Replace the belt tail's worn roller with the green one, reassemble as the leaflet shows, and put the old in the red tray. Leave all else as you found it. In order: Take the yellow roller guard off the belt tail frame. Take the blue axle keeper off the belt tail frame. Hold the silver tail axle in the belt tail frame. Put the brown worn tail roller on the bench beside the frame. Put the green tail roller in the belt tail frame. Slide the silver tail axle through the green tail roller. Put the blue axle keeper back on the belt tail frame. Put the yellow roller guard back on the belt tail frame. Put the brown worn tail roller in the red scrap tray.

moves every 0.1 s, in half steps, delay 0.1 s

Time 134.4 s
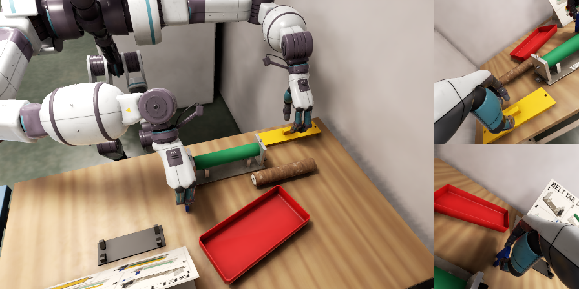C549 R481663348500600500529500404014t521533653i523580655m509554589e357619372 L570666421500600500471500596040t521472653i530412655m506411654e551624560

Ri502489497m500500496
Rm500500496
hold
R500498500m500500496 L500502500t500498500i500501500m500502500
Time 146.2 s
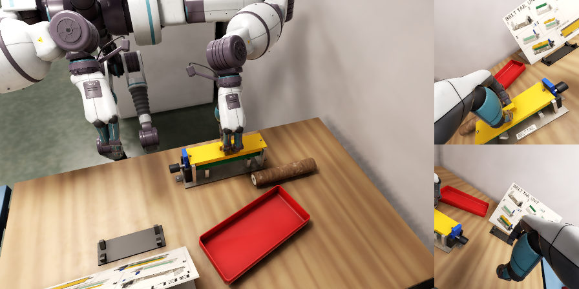C549 R437632369500600499530500405038t522518653i521598655m508555592e318600373 L511652383499600500473499596010t522459653i530429655m505429654e559600511

L500502500t501488497i499508498m501504499
L500504500t502479493i499513495m501507497
L501506502t502473490i499517493m501509496
L501512502
L500516500
L500520500
L500524500
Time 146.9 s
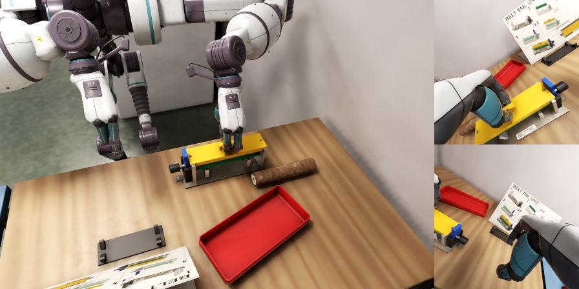C549 R437631370500600499530499405038t522518653i521598655m508555592e318600373 L511653383499600500473500596008t522458653i529430654m506430654e559600512

L500528500
L502532499
L502502496500500500500
L502502499
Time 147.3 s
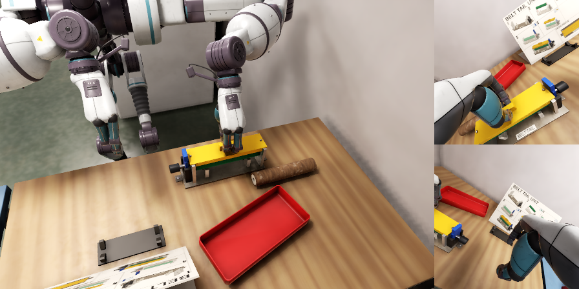C549 R437631370500600499530499405038t522518653i521598655m508555592e318600373 L511653383500600499473501596008t521458653i529430654m506430654e559600512

hold
hold
hold
hold
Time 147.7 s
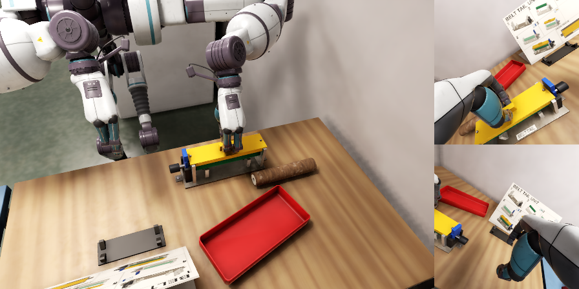C549 R437631370500600499530499405038t522518653i521598655m508555592e318600373 L511653383500600499473501596008t522458653i529430654m506430654e559600512

L500504500
L500502500501500502500
L500500500
L500498500
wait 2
Lt501487496i500508497m500504498
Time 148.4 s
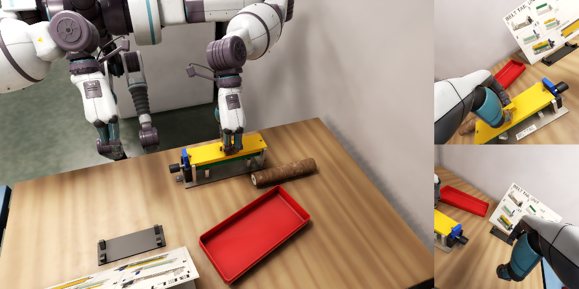C549 R437632369500600499530500405038t522518653i521598655m508555592e318600373 L511653383499600500473500596009t522458653i530429654m506429654e559600512

L500500500t500499500i500501500m500501500
Lt500501500i500499500m500499500
L500502500
Lt500500499i500499500m500499500
L500500500t500501500m500499500
L500490500t500504500i500495500m500495500
L501476502t500509500i500489499m500489499
L505454501t500510500i500487500m500487500
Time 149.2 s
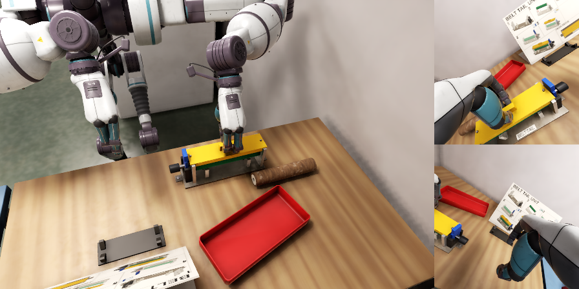C549 R437632369500600499530500405038t522518653i521598655m508555592e318600373 L511652383499600500473500596015t521462653i530426655m506426655e559600512

L515442498t500511500i500488500m500488500
L538456494t500510500i500490500m500489500
L563482489502500499500t500511500i500490500m500490500
L587510486502498499500t500511500i500489500m500489500
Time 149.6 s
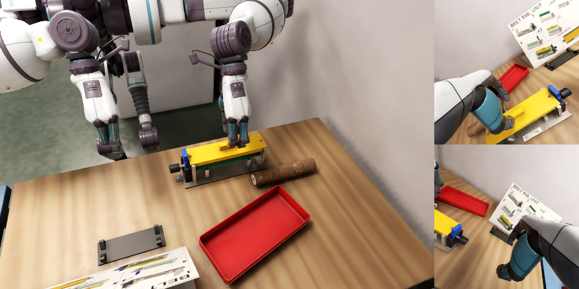C549 R437631370500600499530499405038t522518653i521598655m508555592e318600373 L515642383499600499473500596043t521474653i530411654m506411654e559598513

L599524484t500511500i500489500m500489500
L606530482t500511500i500489500m500489500e504524519
L606530482t500510500i500490500m500491500
L604534483499498498500t500506500i500494500
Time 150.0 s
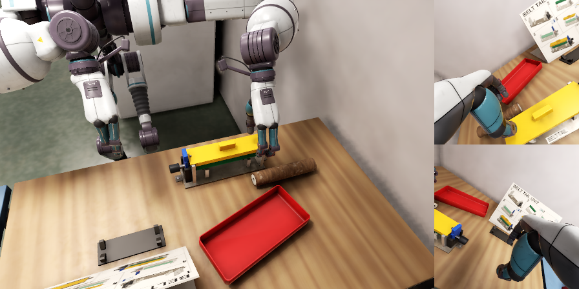C549 R437632369500600499530499405038t522518653i521598655m508555592e318600373 L535646380499600500472499596071t521488653i530397654m506397654e559601516

L597540483t500502500
L574558487
L549572492
L523566496
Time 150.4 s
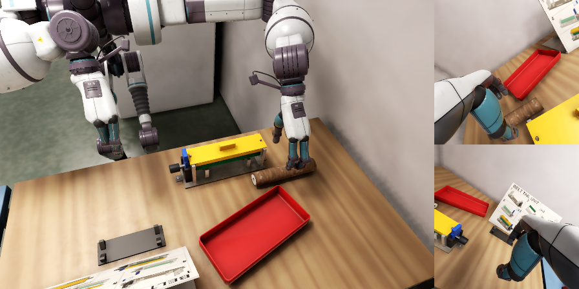C549 R437632369500600499530499405038t522518653i521598655m508555592e318600373 L554655377499600500471499596082t521493653i530391654m506391654e560603516

L508548498
L500528500
L498512501
hold
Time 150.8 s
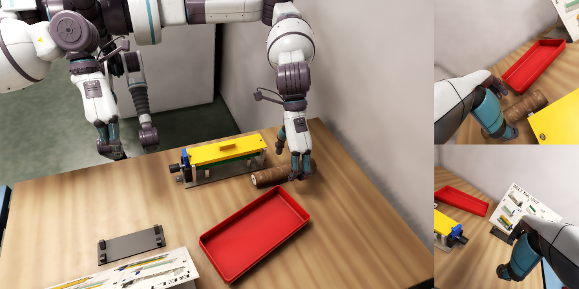C549 R437632369500600499530500405038t522518653i521598655m508555592e318600373 L558666376500600500471500596082t521493653i530391654m506391654e560605516

hold
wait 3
L500508500t500495500i500504500m500503500
L500518500500498500500t500491500i500508500m500507500
L500534500t500489500i500510500m500510500
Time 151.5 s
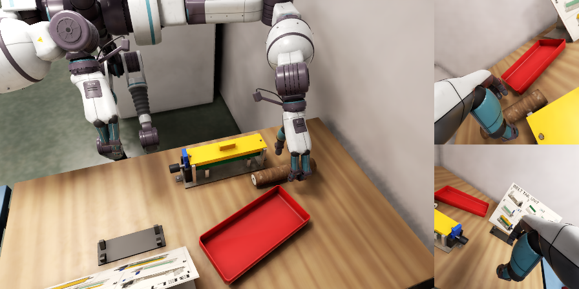C549 R437632369500600499530500405038t522518653i521598655m508555592e318600373 L557667376500600500471500596080t521492653i530392654m506392654e560605516

L500544500t500489500i500511500m500511500
L501540502t500489500i500511500m500511500e503512501
L501526502t500491500i500511500m500511500e502510499
L500514500t500491500i500511500m500511500e500504500
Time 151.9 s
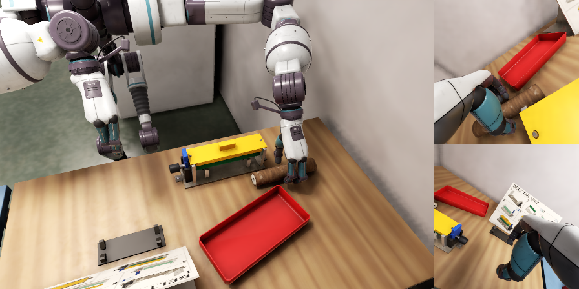C549 R437632369500600499530500405038t522518653i521598655m508555592e318600373 L557674376500600500470500596053t521479653i530406654m506405654e560606516

Lt500491500i500510500m500511500e502500499
Lt500503500i500501500m500505500
L500502500t501497499i500502499m500501499
Lt502487497i500508498m500503498
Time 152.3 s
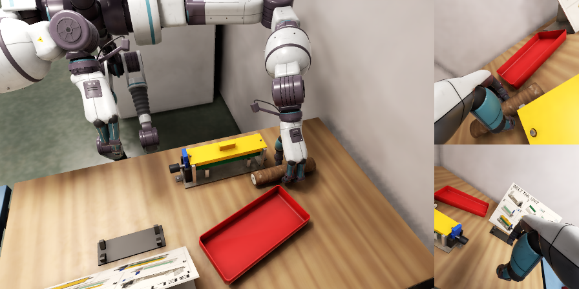C549 R437632370500600499530500405038t522518653i521598655m508555592e318600373 L557676376500600500470500596040t521475654i530414655m506415655e560607516

Lt502477495i500513497m500505498
Lt502477495i500514497m500507498
Lt502476495i500515496m500509498
Lt502477495i500516496
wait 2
L500490500
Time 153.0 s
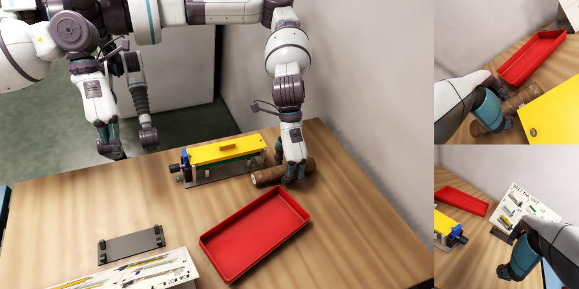C549 R437632369500600499530500405038t522518653i521598655m508555592e318600373 L557676376500600500470500596037t521473653i530415654m506415655e560607516

L497476499
L495452491498498501500
L490434483497496499500
L476428463496494498500
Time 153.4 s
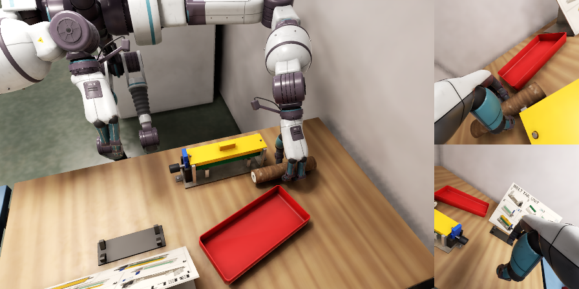C549 R437632369500600500530500405038t522518653i521598655m508555592e318600373 L557672376500600500470500595037t521473653i530415654m506415655e560606516

L464438442494490497500
L453462423493486495500e494478430
L450484414492484493500
L448498410490484494500
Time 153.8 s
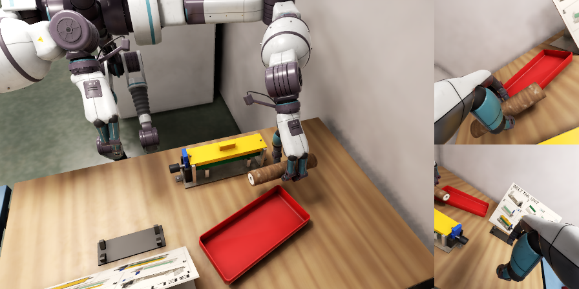C549 R437632370500600499530500405038t522518653i521598655m508555592e318600373 L551660365502600495463505593037t521473653i530415654m506415655e559601506

L446500411488484495500
L445502414490484494500
L447502413490484494500e473492407
L449502416490486494500
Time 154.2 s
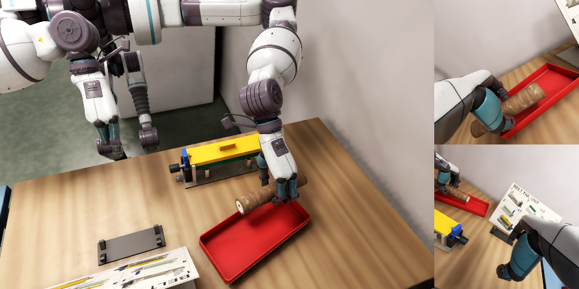C549 R437632369500600499530500405038t522518653i521598655m508555592e318600373 L540660345506599489453512587037t521473653i530415654m506415655e555596486

L454504425490488494500
L467500443493490495500
L480498465494492497500
L488498484
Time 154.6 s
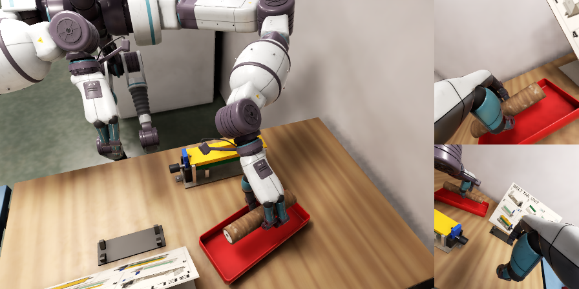C549 R437632369500600500530500405038t522518653i521598655m508555592e318600373 L531661329511598484446519582037t521473653i530415654m506415655e549595469

L496498493
hold
L500498500
hold
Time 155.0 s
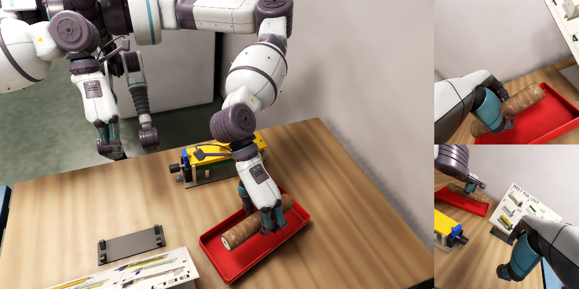C549 R437632369500600499530500405038t522518653i521598655m508555592e318600373 L530661327512598483444521580037t521473653i530415654m506415655e548595466

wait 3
L504504500502500499500
L506516499
L506534499501498497500
L504548500
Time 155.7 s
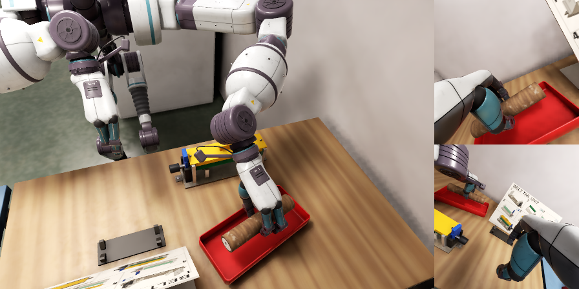C549 R437632369500600499530500405038t522518653i521598655m508555592e318600373 L531663327512598483444521580037t521473653i530415654m506415655e547596466

L503552501
L500544500e500526493
L500528500e500516496
L498518501e500512496
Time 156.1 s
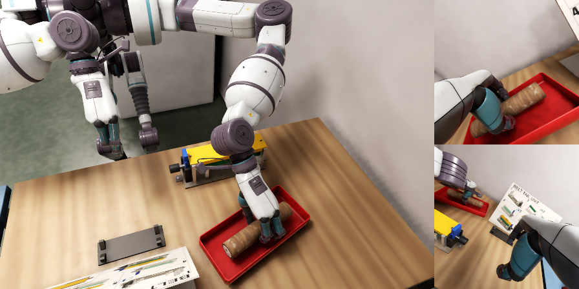C549 R437632369500600499530499405038t522518653i521598655m508555592e318600373 L531673327513598483444521580037t521473653i530415654m506415655e547600464

L500502500e499500498
Le501504502
hold
hold
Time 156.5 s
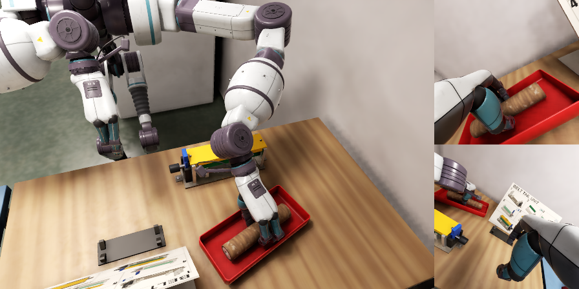C549 R437631369500600499530499405038t522518653i521598655m508555592e318600373 L531675327513598483444521580037t521473653i530416654m506415655e547601464

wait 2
L500502500t501482496i499511497m500507497
Lt500494499i500504499m500502499
L500500500t500501500i500499500m500499500
hold
Li500499500m500499500
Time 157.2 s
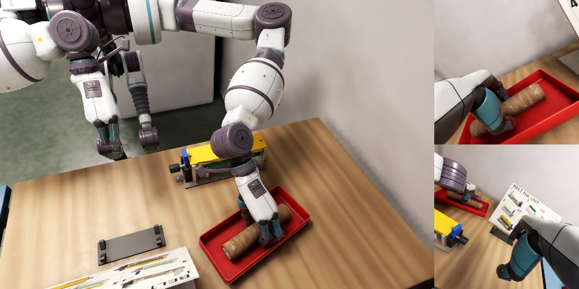C549 R437632369500600499530500405038t522518653i521598655m508555592e318600373 L531675327513598483444521580040t521475653i530414655m506414655e547601464

L500498500t500501500m500499500
L500488500t500503500i500497500m500497500
L500476500t500506500i500492500m500492500
L500454500t500507500i500491500m500491500
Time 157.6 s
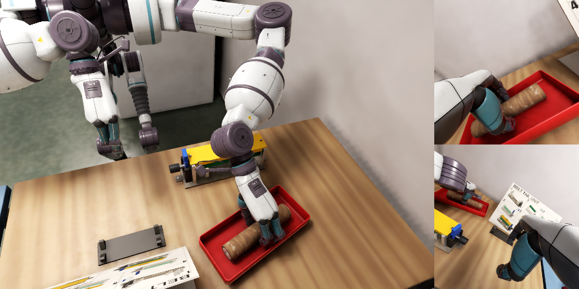C549 R437632369500600500530500405038t522518653i521598655m508555592e318600373 L531674327513598483444521580045t521477653i530412655m506411655e547601464

L499434503t500503500
L495414515
L490408531t500499500e510470533
L485416553e517476548
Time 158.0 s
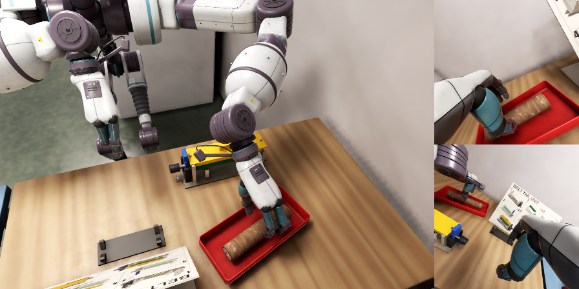C549 R437632369500600500530500405038t522518653i521598655m508555592e318600373 L530656330513598483444522580057t521481653i530404655m506403655e549594469

L480430569e519480556
L476438579e519482561
L476442581e518490559
L476448579
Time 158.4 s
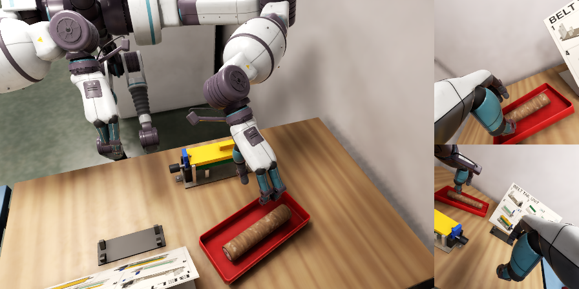C549 R437632370500600500530500405038t522518653i521598655m508555592e318600373 L526644343514598483444522580057t521481653i530404655m506403655e552591478

L479454570
L484466551
L490478534
L496490516
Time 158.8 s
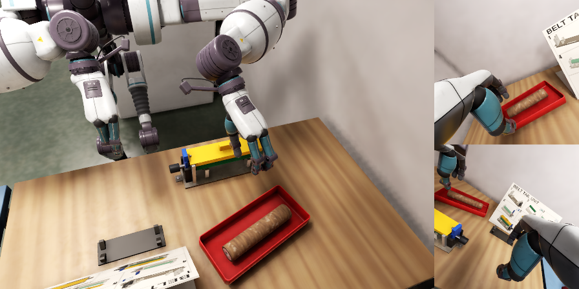C549 R437632370500600500530500405038t522518653i521598655m508555592e318600373 L522635356513598483444522580057t521481653i530404655m506403655e555589489

L497496506
L498498501
hold
hold
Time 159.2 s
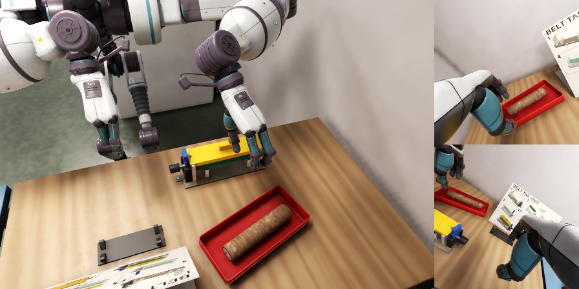C549 R437632369500600500530500405038t522518653i521598655m508555592e318600373 L521634358513598483444521580057t521481653i530404655m506403655e555589491

hold
hold
hold
hold
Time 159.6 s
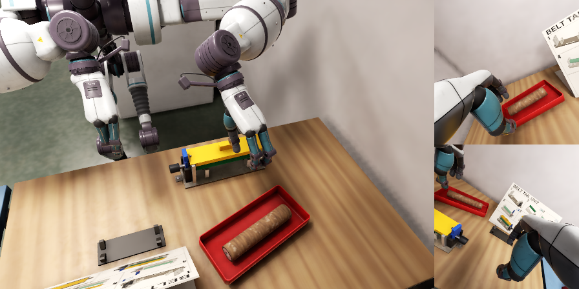C549 R437632369500600499530500405038t522518653i521598655m508555592e318600373 L521634358513598483444521580057t521481653i530404655m506403655e555589491

hold
hold
hold
hold
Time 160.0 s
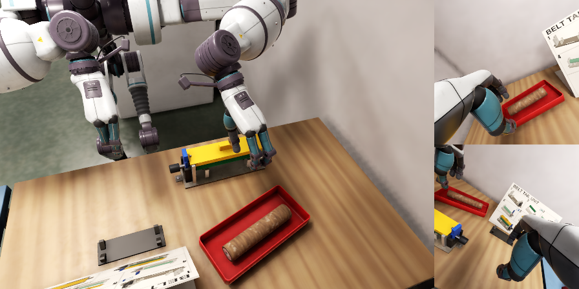C549 R437632369500600499530500405038t522518653i521598655m508555592e318600373 L521634358513598483444521580057t521481653i530404655m506403655e555589491

done
